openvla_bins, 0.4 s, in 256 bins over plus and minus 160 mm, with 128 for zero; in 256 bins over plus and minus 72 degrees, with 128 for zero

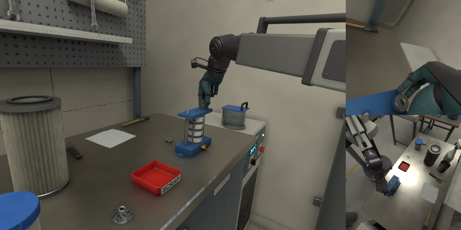R 120 -41 764, -4 97 24, -10 -25 96, 35, tips 15 23 122, 24 73 123, 6 73 123, -9 31 78, -19 32 70. Base. Camera 319, 4 -96 -26

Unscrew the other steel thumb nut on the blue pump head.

128 127 129 125 209 149 74 128 131 128 128 123 128 128 124 128 128 128 128 128 128 128 128 128 128
